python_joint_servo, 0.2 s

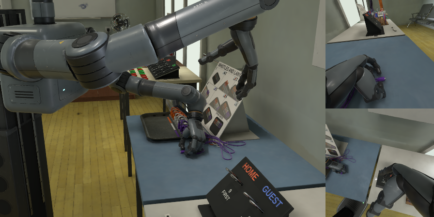R joints 80 49 -44 57 -88 107 -152, 589 -137 385, -62 24 -75, 78 15 -61, 96, tips 17 -13 122, 29 106 123, 6 107 125, -18 107 121. L joints 9 48 -21 101 86 -73 -23, 455 218 2, -42 -22 -88, -60 79 8, 10, tips 17 -28 108, 26 -65 109, 6 -44 75, -13 -40 67. Torso joints 657. Base. Camera 597 -975 558, -18 94 -30, 98 18 -1
right.servo_j([1.390, 0.855, -0.764, 0.995, -1.540, 1.868, -2.649])
right.gripper.move(0.096)
right.move_thumb(0.017, -0.013, 0.122)
right.move_index(0.029, 0.106, 0.123)
right.move_middle(0.006, 0.107, 0.125)
right.move_ring(-0.018, 0.107, 0.121)
left.servo_j([0.165, 0.844, -0.358, 1.760, 1.500, -1.276, -0.408])
left.gripper.move(0.010)
left.move_thumb(0.017, -0.028, 0.108)
left.move_index(0.026, -0.065, 0.109)
left.move_middle(0.006, -0.044, 0.075)
left.move_ring(-0.013, -0.040, 0.067)
torso.move(0.657)
base.move(0.000, 0.000, 0.000)

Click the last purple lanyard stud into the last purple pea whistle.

right.servo_j([1.392, 0.850, -0.766, 0.986, -1.542, 1.868, -2.653])
right.move_index(0.029, 0.106, 0.124)
left.servo_j([0.169, 0.836, -0.366, 1.742, 1.495, -1.271, -0.420])
left.move_thumb(0.018, -0.028, 0.108)
left.move_middle(0.006, -0.044, 0.074)
left.move_ring(-0.013, -0.040, 0.066)
